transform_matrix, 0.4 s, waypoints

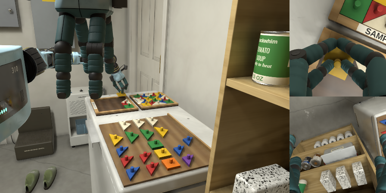R 406 -266 399, 0 0 -100, 0 100 0, 112, tips 19 -66 131, 19 66 131, -19 66 131, -19 -66 131. L 385 716 75, 31 27 -91, 68 -74 1, 0, tips 19 5 131, 19 -8 130, -19 -12 131, -19 12 131. Base. Camera 473 -575 473, 4 95 -32, 100 -3 2
right matrix: -1.000 0.001 -0.001 0.406 0.001 1.000 0.000 -0.266 0.001 0.000 -1.000 0.399; gripper: 0.112; thumb: 0.019 -0.066 0.131; index: 0.019 0.066 0.131; middle: -0.019 0.066 0.131; ring: -0.019 -0.066 0.131
left matrix: 0.667 0.677 0.312 0.385 0.620 -0.736 0.272 0.716 0.414 0.012 -0.910 0.075; gripper: 0.000; thumb: 0.019 0.005 0.131; index: 0.019 -0.008 0.130; middle: -0.019 -0.012 0.131; ring: -0.019 0.012 0.131
base: 0.000 0.000 0.000

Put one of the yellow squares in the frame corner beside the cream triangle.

right matrix: -1.000 0.001 0.000 0.406 0.001 1.000 0.000 -0.266 0.000 0.000 -1.000 0.399
left matrix: 0.665 0.679 0.312 0.384 0.617 -0.735 0.282 0.723 0.421 0.005 -0.907 0.073; thumb: 0.019 0.002 0.130; index: 0.019 -0.005 0.130; middle: -0.019 -0.005 0.129; ring: -0.019 0.006 0.129
